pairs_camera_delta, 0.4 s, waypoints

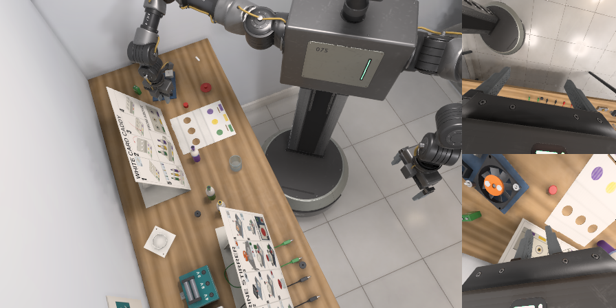R -282 -231 1468, 6 41 91, 92 32 -21, 26. L 525 75 1046, 6 42 91, 33 85 -41, 110. Base. Camera 1338, -6 -42 -91

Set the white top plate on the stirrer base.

R: position x=+39 y=+72 z=-58 rotation rx=-0.7 ry=-3.9 rz=-8.7 | L: position x=+0 y=+0 z=+0 | base forward=+0 left=+0 turn_left=+0.1
